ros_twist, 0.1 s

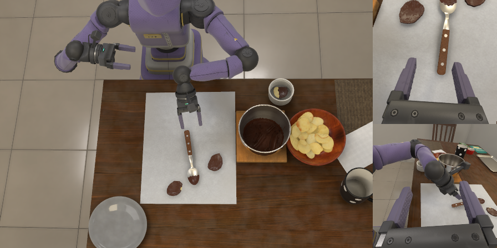R 309 -63 288, 12 99 -7, 96 -9 26, 68. L 457 127 86, 69 13 -72, 19 -98 0, 51. Camera 1113 272 1762, -36 -9 -93, -4 100 -8

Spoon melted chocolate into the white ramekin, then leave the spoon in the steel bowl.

right_twist: {linear: {x: 0.000, y: 0.000, z: 0.000}, angular: {x: 0.00, y: 0.00, z: 0.00}}
right_gripper: {position: 0.068}
left_twist: {linear: {x: 0.074, y: -0.035, z: -0.036}, angular: {x: 0.07, y: -0.28, z: -0.02}}
left_gripper: {position: 0.051}
